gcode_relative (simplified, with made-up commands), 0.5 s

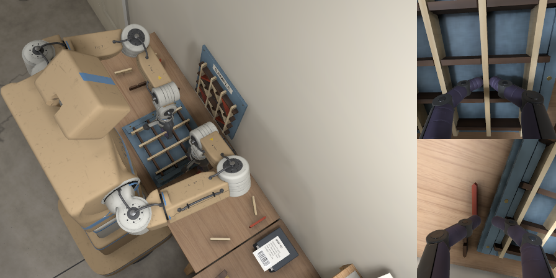R 337 -160 920, 0 0 -100, -23 97 0, 15, tips 0 -16 146, 0 15 146. L 311 27 898, -1 -3 -100, 2 100 -3, 9, tips 0 12 145, 0 -13 146. Base. Camera -25 -498 2444, 28 25 -93, 83 -55 10

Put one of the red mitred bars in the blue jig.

T1 G91 G1 X0.0 Y0.0 Z0.0 A0.0 B0.0 C0.0 S14.6
T2 G91 G1 X-2.3 Y6.3 Z22.6 A0.0 B0.1 C-1.5 S15.8
T2 M100 (thumb) 0.0 3.0 1.0
T2 M100 (index) 0.0 -2.1 1.0
